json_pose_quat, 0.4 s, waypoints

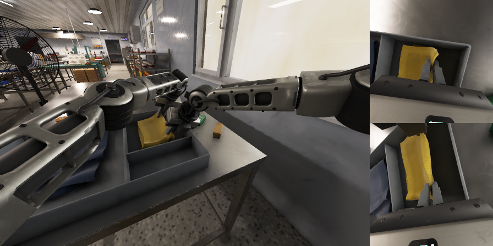R 519 142 54, 28 56 -78, 53 -77 -36, 8. L 648 231 53, 13 49 -86, 53 -77 -36, 7. Base. Head 10 30. Camera 129 16 326, 85 15 -50, 17 -98 0
{"right": {"position": [0.519, 0.142, 0.054], "rotation": [0.251, -0.915, -0.231, -0.215], "gripper": 0.008}, "left": {"position": [0.648, 0.231, 0.053], "rotation": [0.229, -0.930, -0.254, -0.133], "gripper": 0.007}, "base": [0.000, 0.000, 0.000], "head": [0.175, 0.525]}

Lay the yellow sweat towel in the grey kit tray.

{"right": {"rotation": [0.249, -0.915, -0.231, -0.215], "gripper": 0.030}, "left": {"gripper": 0.030}}
